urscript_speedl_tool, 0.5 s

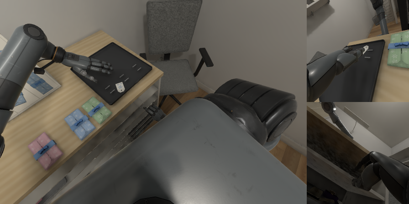R -43 655 280, -77 20 60, -16 -98 12, 13, tips 16 26 123, 25 67 125, 6 44 75, -13 40 67. L -310 438 366, 5 100 6, -99 6 -15, 47, tips 71 -87 87, 34 -146 92, 6 -156 97, -22 -146 95. Base. Camera 1349, 0 89 45, 100 0 0

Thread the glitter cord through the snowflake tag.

speedl(in_tool([-0.006, 0.006, 0.050, 0.00, 0.00, 0.00]), a=5) # right
rq_move(225) # right
set_thumb([0.002, 0.004, 0.000]) # right
set_index([0.001, -0.006, 0.000]) # right
set_middle([0.000, 0.000, 0.000]) # right
set_ring([0.000, 0.000, 0.000]) # right
speedl(in_tool([0.000, 0.000, 0.000, 0.00, 0.00, 0.00]), a=5) # left
rq_move(128) # left
set_thumb([0.000, 0.000, 0.000]) # left
set_index([0.000, 0.000, 0.000]) # left
set_middle([0.000, 0.000, 0.000]) # left
set_ring([0.000, 0.000, 0.000]) # left
set_base([0.000, 0.000, 0.000])
